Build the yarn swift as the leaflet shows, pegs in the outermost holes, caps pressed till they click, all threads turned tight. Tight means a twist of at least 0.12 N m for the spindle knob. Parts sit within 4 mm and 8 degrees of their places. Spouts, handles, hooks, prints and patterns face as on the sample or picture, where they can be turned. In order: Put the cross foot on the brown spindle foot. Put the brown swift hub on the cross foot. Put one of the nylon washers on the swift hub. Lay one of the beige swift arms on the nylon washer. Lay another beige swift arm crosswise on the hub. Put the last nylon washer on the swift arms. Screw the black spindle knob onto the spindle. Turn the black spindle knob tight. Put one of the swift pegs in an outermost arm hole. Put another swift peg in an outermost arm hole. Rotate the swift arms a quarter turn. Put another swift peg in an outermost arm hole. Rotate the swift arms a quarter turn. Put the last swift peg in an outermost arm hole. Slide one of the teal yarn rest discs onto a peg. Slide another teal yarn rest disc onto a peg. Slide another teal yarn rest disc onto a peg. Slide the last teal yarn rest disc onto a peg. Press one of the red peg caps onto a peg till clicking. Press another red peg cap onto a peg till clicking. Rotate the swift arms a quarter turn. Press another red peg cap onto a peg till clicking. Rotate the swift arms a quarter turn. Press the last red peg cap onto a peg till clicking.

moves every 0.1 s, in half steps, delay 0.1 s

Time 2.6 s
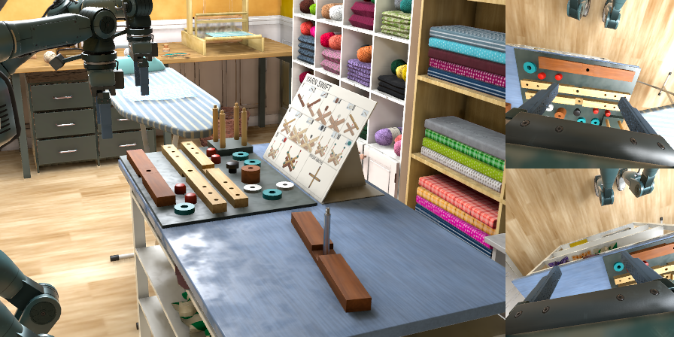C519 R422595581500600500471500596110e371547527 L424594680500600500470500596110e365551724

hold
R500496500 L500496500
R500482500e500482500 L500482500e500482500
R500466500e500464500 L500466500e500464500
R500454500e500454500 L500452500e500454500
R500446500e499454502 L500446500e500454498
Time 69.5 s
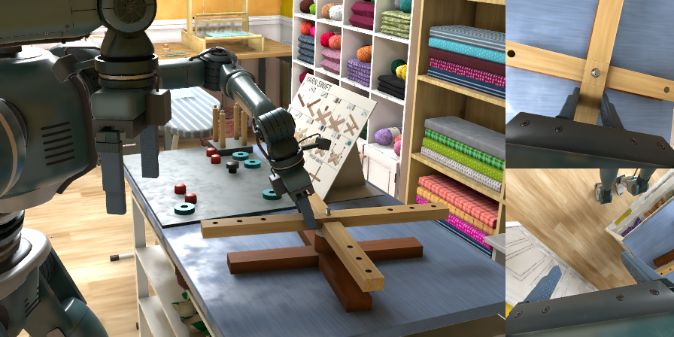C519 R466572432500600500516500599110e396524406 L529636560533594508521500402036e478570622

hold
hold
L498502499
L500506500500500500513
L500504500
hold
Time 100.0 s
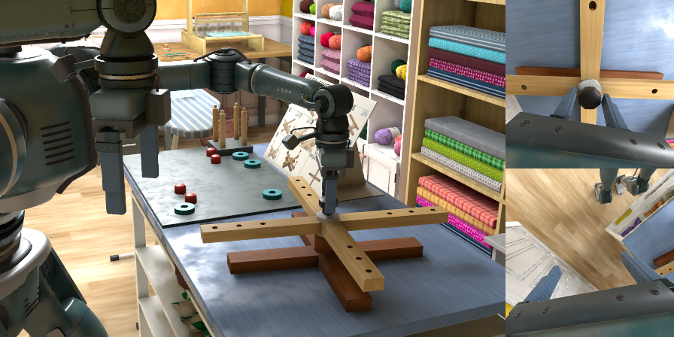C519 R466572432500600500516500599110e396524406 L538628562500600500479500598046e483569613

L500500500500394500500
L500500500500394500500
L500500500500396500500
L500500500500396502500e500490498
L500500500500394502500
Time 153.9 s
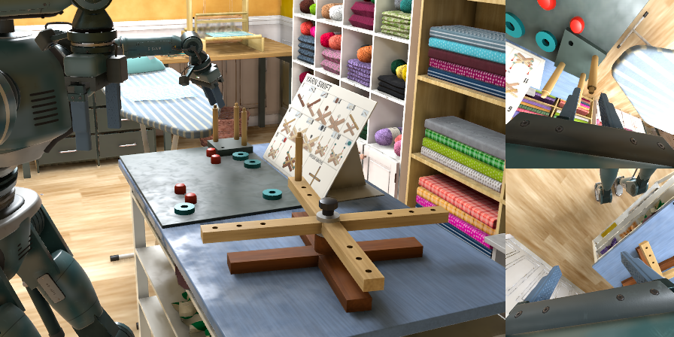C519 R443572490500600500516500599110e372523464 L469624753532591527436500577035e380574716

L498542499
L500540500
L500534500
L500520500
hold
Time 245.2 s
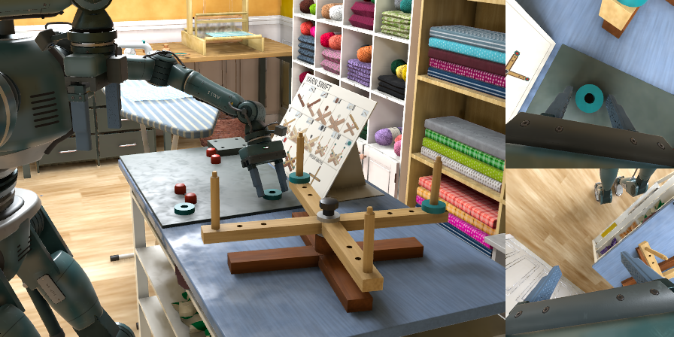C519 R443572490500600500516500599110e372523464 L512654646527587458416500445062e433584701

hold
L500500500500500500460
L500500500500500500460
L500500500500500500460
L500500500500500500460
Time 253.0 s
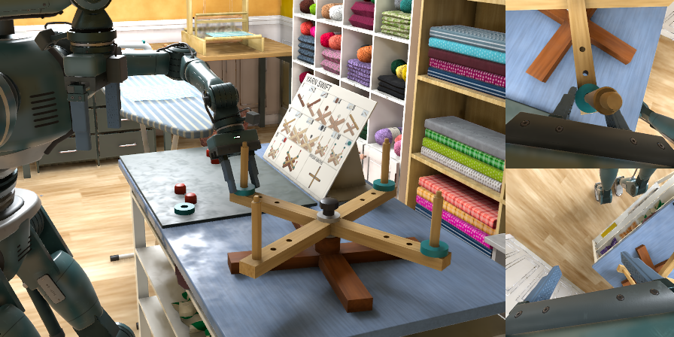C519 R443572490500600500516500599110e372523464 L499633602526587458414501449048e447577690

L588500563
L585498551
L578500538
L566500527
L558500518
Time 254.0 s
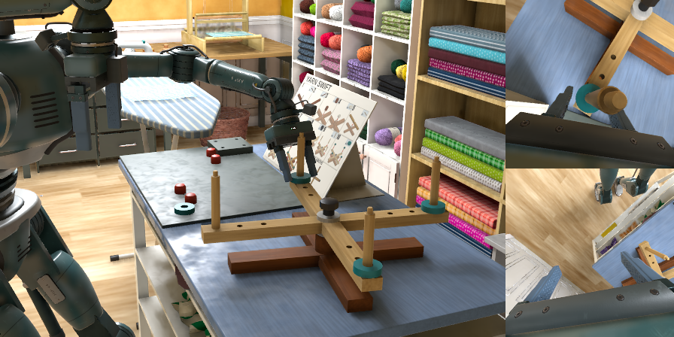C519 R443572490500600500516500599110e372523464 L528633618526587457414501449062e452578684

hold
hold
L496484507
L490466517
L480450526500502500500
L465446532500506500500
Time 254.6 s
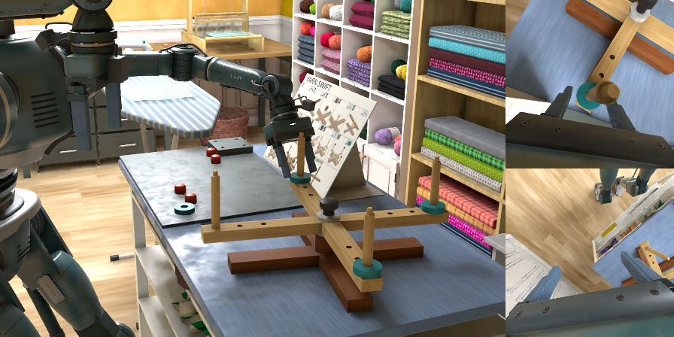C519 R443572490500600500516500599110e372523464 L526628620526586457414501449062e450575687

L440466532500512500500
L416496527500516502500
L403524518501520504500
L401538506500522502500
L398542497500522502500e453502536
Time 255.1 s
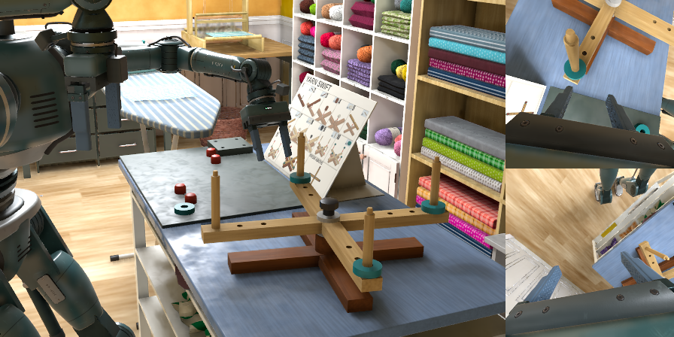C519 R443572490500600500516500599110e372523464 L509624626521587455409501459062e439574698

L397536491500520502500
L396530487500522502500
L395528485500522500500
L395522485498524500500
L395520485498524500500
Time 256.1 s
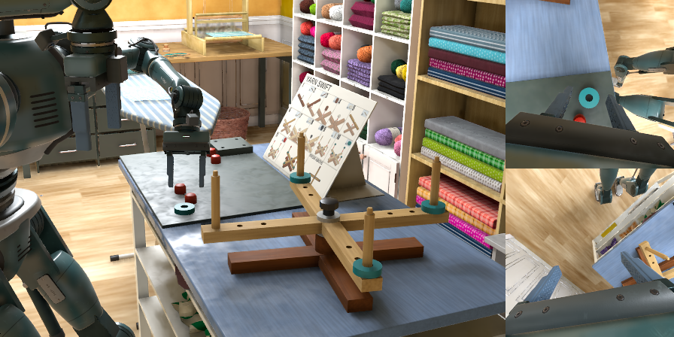C519 R443572490500600500516500599110e372523464 L458641620501587450400501498062e419576710

hold
hold
hold
L502512501
L504526501
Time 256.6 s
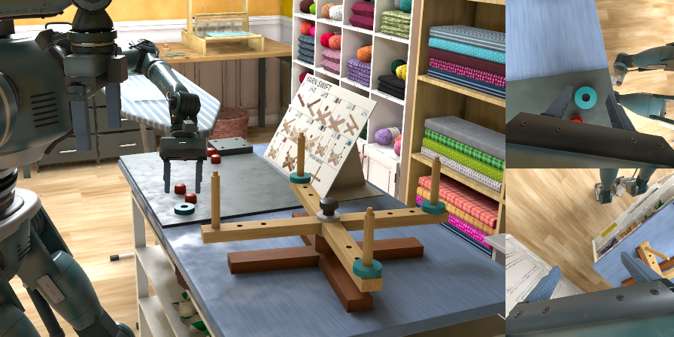C519 R443572490500600500516500599110e372523464 L457644620500587450400500500062e420577710

L504536501
L502540501
L500536502
L500530500
L500516500
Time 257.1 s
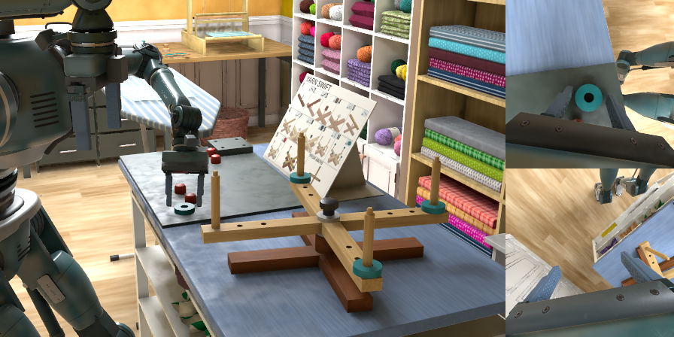C519 R443572490500600500516500599110e372523464 L457654621500587450400500500062e422580709

hold
L500500500
L500500500500500500460
L500500500500502500460
L500500500500500500460
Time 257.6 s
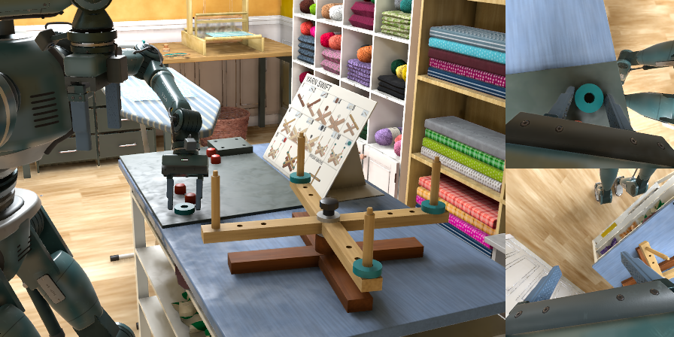C519 R443572490500600500516500599110e372523464 L457654621500587450400500500052e422581709

L500500500500500500460e504494499
L500496500500500500490
L502480500500500500490
L502458500500500500490
L503434495
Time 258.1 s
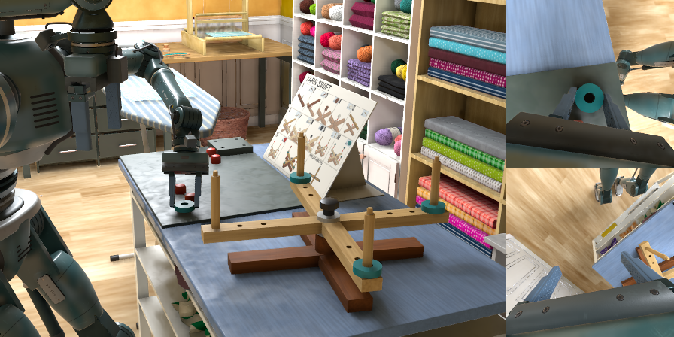C519 R443572490500600500516500599110e372524464 L457652621500587450400500500048e422579709

L507418486
L517416461
L528422437
L535434419
L539442410500498500500e591490436
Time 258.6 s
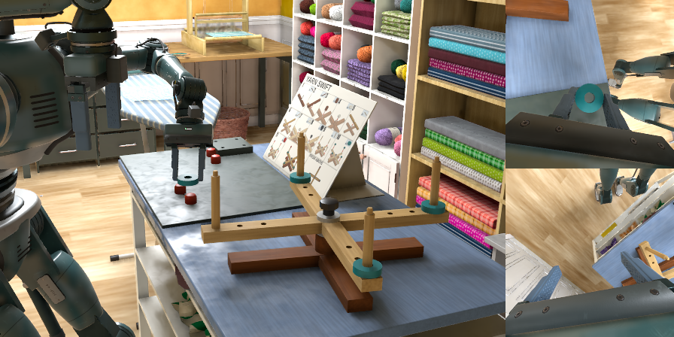C519 R443572490500600500516500599110e372523464 L463629608500587450400500500048e432576704

L538446406e589482428
L536444406e580476426
L537442408e573476420
L535438409
L533436409
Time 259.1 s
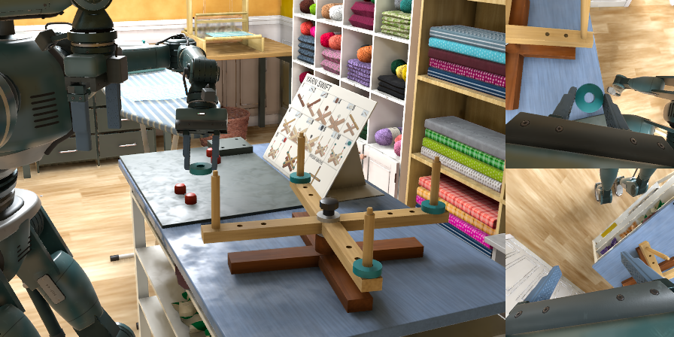C519 R443572490500600500516500599110e372523464 L473614584500587451400500499048e453570683

L533436411500498500500
L532438416
L531444420
L524472440498500499500
L515498463
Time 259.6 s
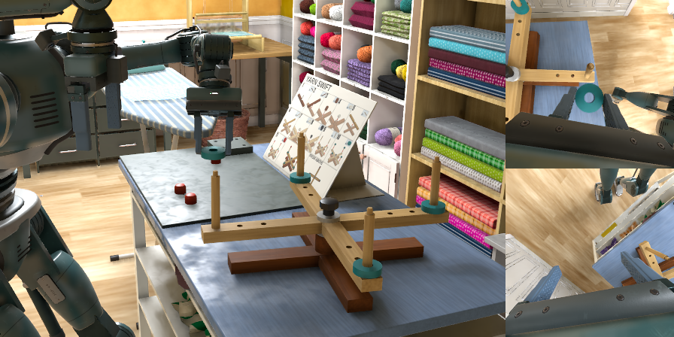C519 R443572490500600500516500599110e372523464 L480600563500587451400500498048e462564664

L508508484
hold
L500502500
hold
L500500500
L500500490
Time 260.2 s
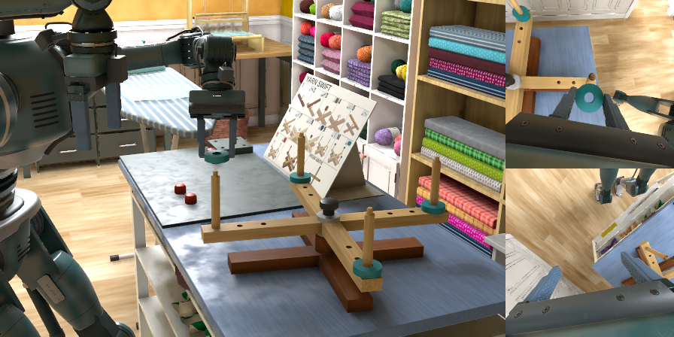C519 R443572490500600500516500599110e372523464 L482601560501587450400500498048e463564660

L500500477
L499502463
L499502455
L500502459501500498500
L500502469
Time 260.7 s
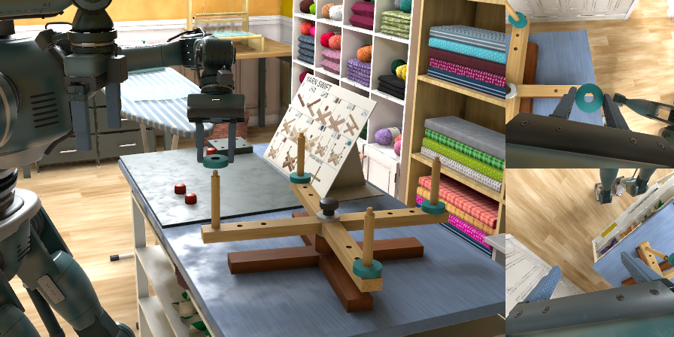C519 R443572490500600500516500599110e372523464 L482601551501587450400501499048e465563651

L498510484
L499520496
L500524500
L500522502
L500522500
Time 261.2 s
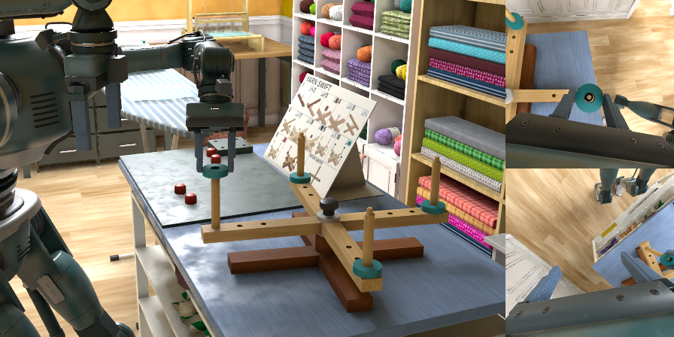C519 R443572490500600500516500599110e372523464 L482606549502587451400501499048e466566649

L500524500
L500524500
L500524500
L500514500
L500504500
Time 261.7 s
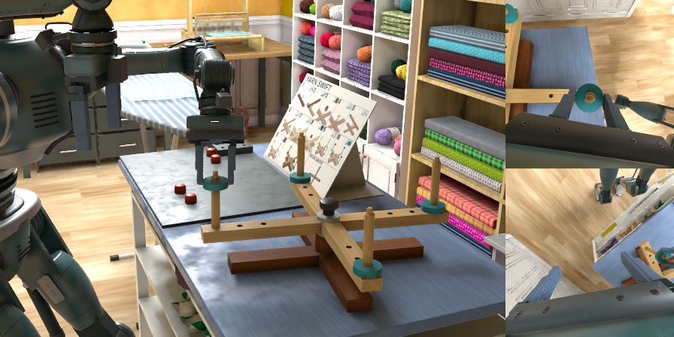C519 R443572490500600500516500599110e372523464 L482612549502587451400501499048e466568649

hold
hold
L500514500
L500532500
L500556500e500522500
L500570498e500530498
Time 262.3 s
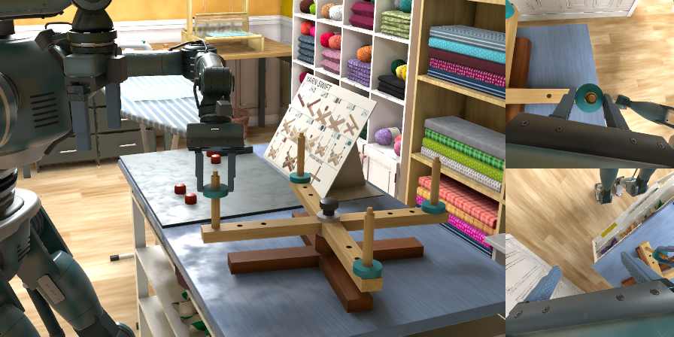C519 R443572490500600500516500599110e372523464 L482618549502587451400501499048e466571649

L500570498e499534496
L500560498e498528500
L500544500
L500532500500500500514
L500514500
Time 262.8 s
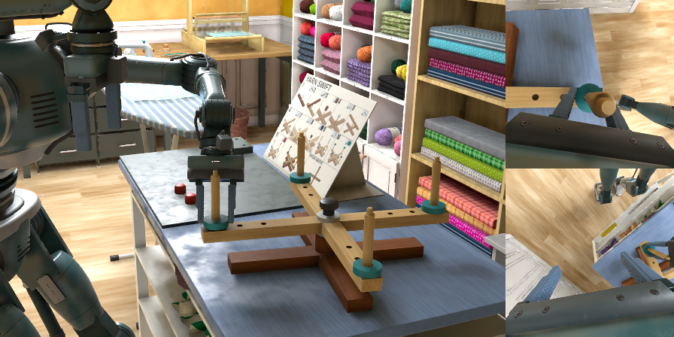C519 R443572490500600500516500599110e372523464 L482632549502587450400501499050e465578649

hold
hold
hold
hold
L500484510
L500466523
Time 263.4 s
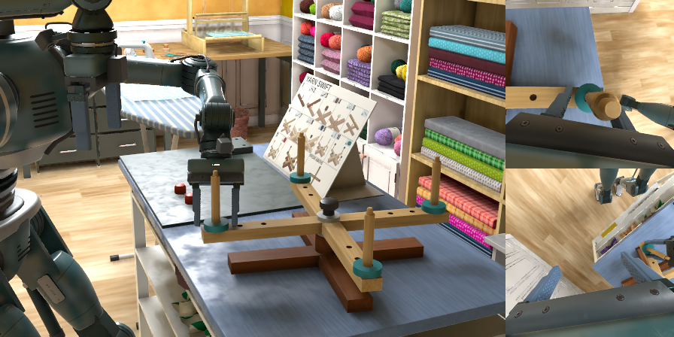C519 R443572490500600500516500599110e372523464 L482632549502587450400501499062e465578650

L498450540500498500500
L498446558502494501500
L496458581502492501500
L494476598502490501500
L492496609504488501500
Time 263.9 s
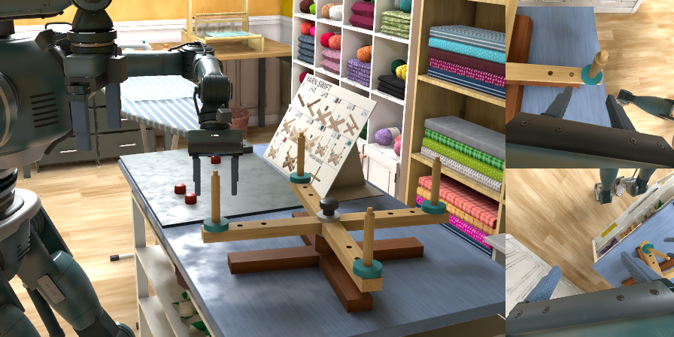C519 R443572490500600500516500599110e372523464 L481621567504587452400501493062e461572667

L491508612504488501482
L490516610505490503500e449498591
L491520612505490503500e441498587
L492520609504490501500e436498582
L492520609504490501500
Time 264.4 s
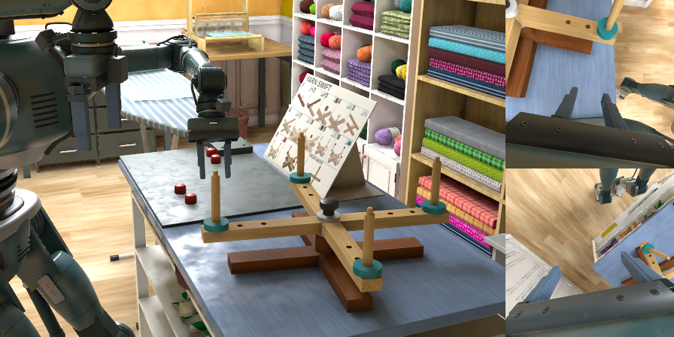C519 R443572490500600500516500599110e372524464 L478625597508589456402500482044e446572691

L492516609504490501500
L493516611504492501500
L492516609504492501500
L492516609504492501500
L492516609504492501500
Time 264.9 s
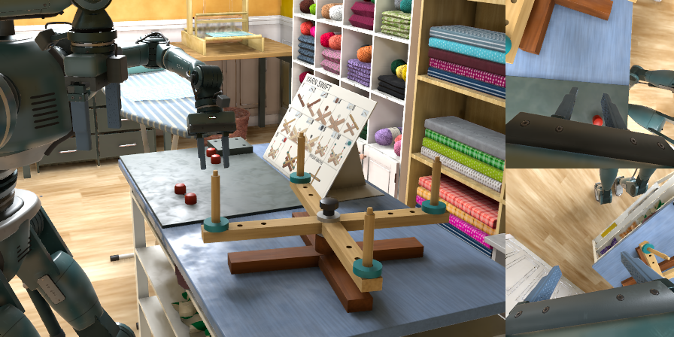C519 R443572490500600500516500599110e372524464 L476629627511591459403501474044e424573708

L493514611504492501500
L493514611504492501500
L494514609502492501500
L493514611502494501500
L493512611504494501500
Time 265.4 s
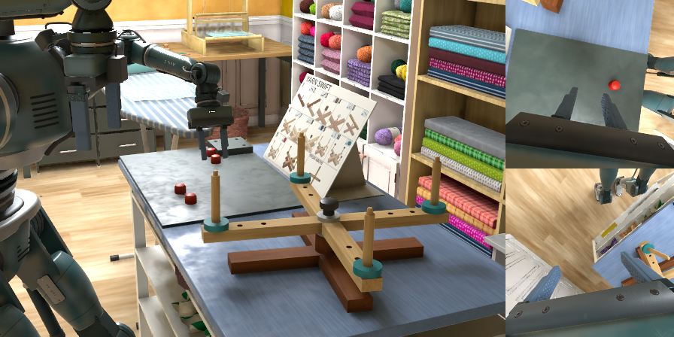C519 R443572490500600500516500599110e372524464 L474632656513592462405500468044e403571715

L493512613504492501500
L495512611502492501500
L495512611502492501500
L493510611504492501500e468500504
L493510611504492501500e476502502
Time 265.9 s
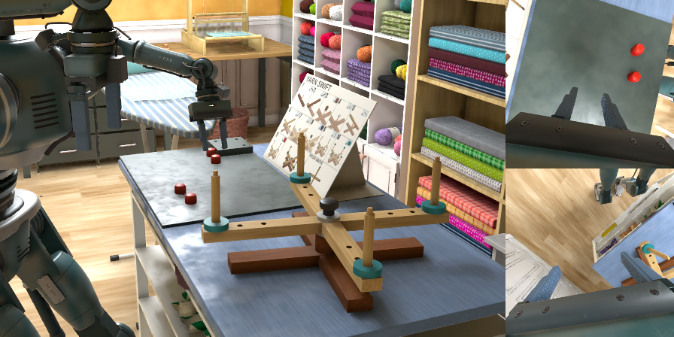C519 R443572490500600500516500599110e372524464 L472635683514593465408500462044e393570717

L495514611502492501500e486500501
L495522604504492501500e496500501
L493530597504492501500e502502501
L494534567504494501500e507502502
L497532538502496501500e510502500
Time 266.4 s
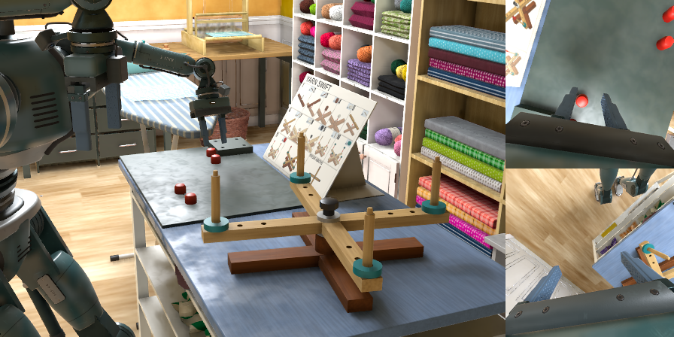C519 R443572490500600500516500599110e372523464 L470642712516594469411500455044e390570717

L500520515
L501508504
hold
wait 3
L500500498
hold
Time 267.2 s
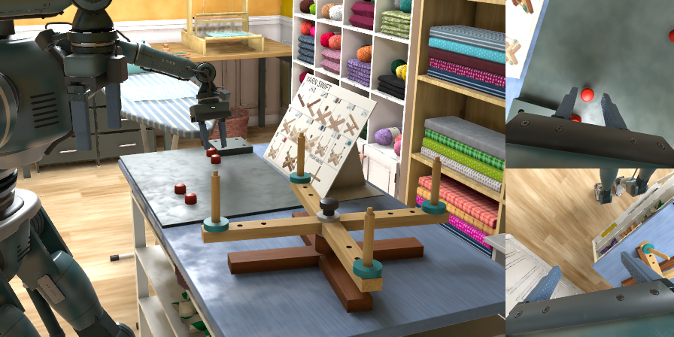C519 R443572490500600500516500599110e372524464 L470644714515594470411500454044e391570717

hold
hold
L500512502
L503526503
L503536503
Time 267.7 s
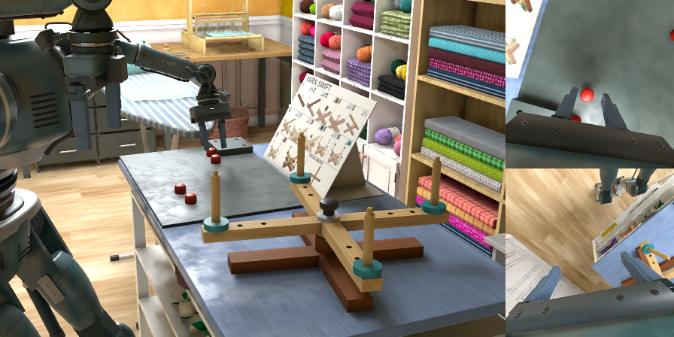C519 R443572490500600500516500599110e372524464 L470647714515594470411500454044e392571717

L501538504
L499536502
L500528500
L500516500
L500506500
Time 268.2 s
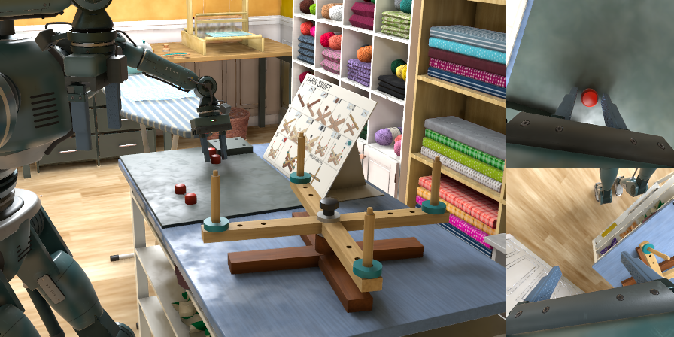C519 R443572490500600500516500599110e372524464 L470655714515594470411500454044e395571716

hold
L500500500500498500460
L500500500500498500460
L498502500500500500462
hold
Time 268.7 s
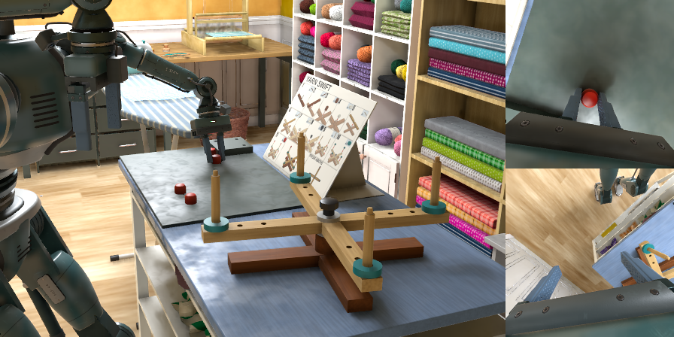C519 R443572490500600500516500599110e372524464 L470655714516594470411500454030e395571717

L500498500
L500482500
L501460498
L504436493
L510420483500498500500
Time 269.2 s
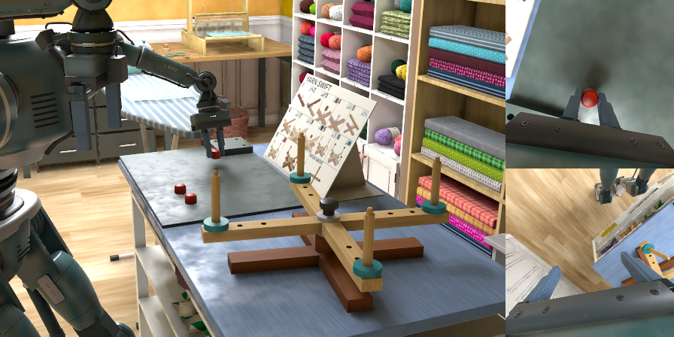C519 R443572490500600500516500599110e372524464 L470647714516594470411500454029e392570717

L523420461
L536428437500496500500
L547442416500494500500
L551456409
L553464406498496500500
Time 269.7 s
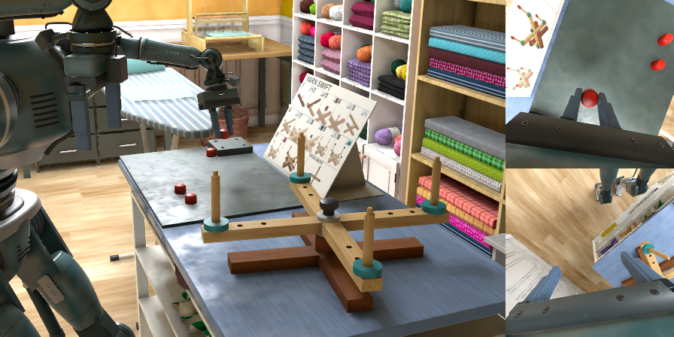C519 R443572490500600500516500599110e372523464 L479631699517594471413501450029e394570717

L553464406498496500500
L553462406500496500500
L553460406500496500500
Re502500500 L551460409500496500500e573494478
L553460408500496500500
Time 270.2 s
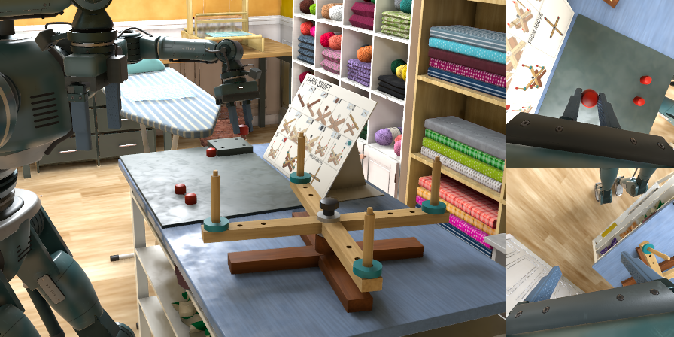C519 R443572490500600500516500599110e372523464 L494620672518594472415500447029e414571713

L554458410500496500500
L553460408
L552458411500496500500
L552456411500496498500
L552454411500496498500
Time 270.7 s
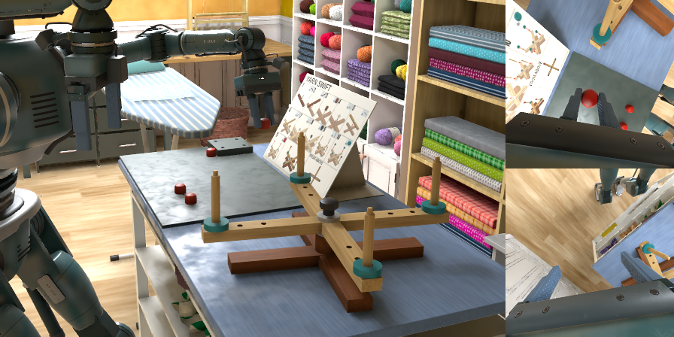C519 R443572490500600500516500599110e372524464 L509608648519594472417500444029e435567702

L552456411
L552460413498496499500
L549468418
L536490439500496500500
L524510463
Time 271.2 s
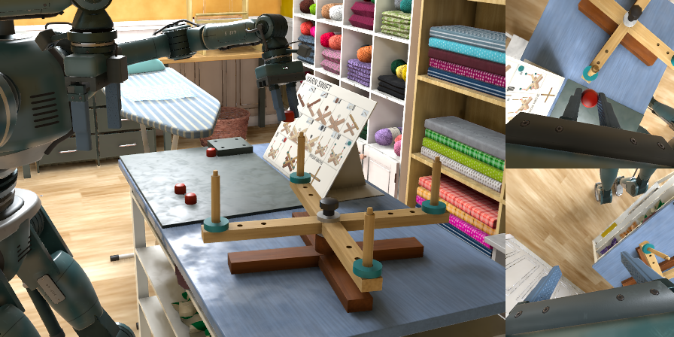C519 R443572490500600500516500599110e372524464 L521599626520594472419500441029e451563685

L511514485500498498500
hold
hold
hold
L509502487e507492488
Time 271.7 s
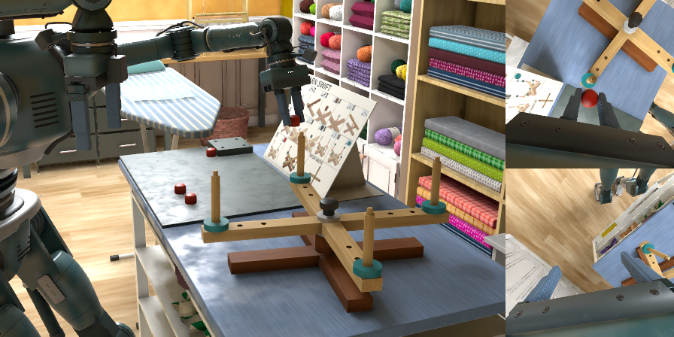C519 R443572490500600500516500599110e372524464 L523601624521594472419500441029e452564683

L518504475
L520502466
L519504468
L512510483
L505516495
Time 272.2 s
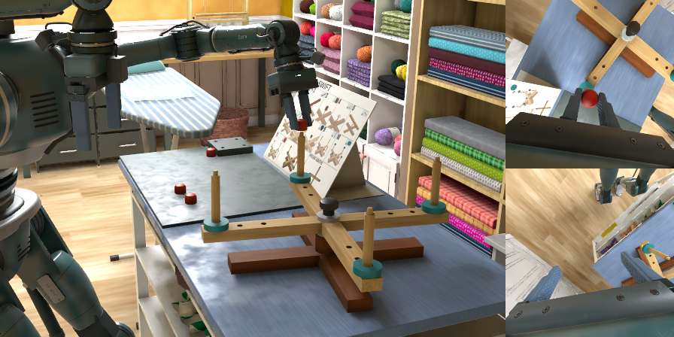C519 R443572490500600500516500599110e372523464 L527603618521594473419500441029e456563677

L500520500
L499518502
L500518506498500499500
L498516509496500499500
L498518509494500500500
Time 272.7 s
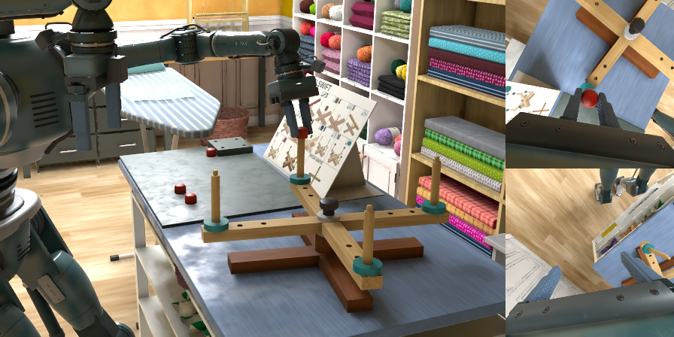C519 R443572490500600500516500599110e372523464 L527607618521593472419500441029e456565678

L498518509494500500500
L499514504496500499500
hold
hold
L500510500500500502510
